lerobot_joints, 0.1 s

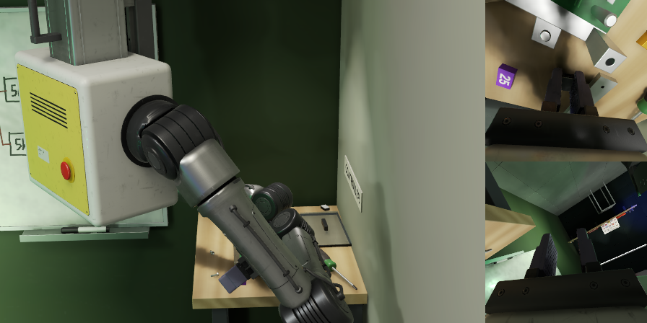R joints 21 37 -57 115 91 -96 -61, 230 -102 74, -71 36 -61, -65 -67 35, 31. L joints 40 10 -73 93 41 -95 -39, 407 -32 16, 0 0 -100, 93 -36 0, 15. Torso joints 456. Base. Camera -624 -1296 884, 56 75 -34, 80 -61 -2
{"right_j1.pos": 21.5, "right_j2.pos": 36.5, "right_j3.pos": -56.6, "right_j4.pos": 115.4, "right_j5.pos": 90.5, "right_j6.pos": -95.6, "right_j7.pos": -61.5, "right_grip.pos": 33, "left_j1.pos": 40.0, "left_j2.pos": 10.3, "left_j3.pos": -73.1, "left_j4.pos": 92.6, "left_j5.pos": 41.3, "left_j6.pos": -95.1, "left_j7.pos": -38.8, "left_grip.pos": 16, "t1.pos": 455.9, "forward.pos": 0.0, "left.pos": 0.0, "turn_left.pos": 0.0}

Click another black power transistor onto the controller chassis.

{"right_j1.pos": 21.5, "right_j2.pos": 36.5, "right_j3.pos": -56.6, "right_j4.pos": 115.4, "right_j5.pos": 90.5, "right_j6.pos": -95.6, "right_j7.pos": -61.5, "right_grip.pos": 33, "left_j1.pos": 39.7, "left_j2.pos": 10.1, "left_j3.pos": -73.3, "left_j4.pos": 92.5, "left_j5.pos": 40.9, "left_j6.pos": -94.9, "left_j7.pos": -38.3, "left_grip.pos": 10, "t1.pos": 455.9, "forward.pos": -0.1, "left.pos": 0.0, "turn_left.pos": 0.0}
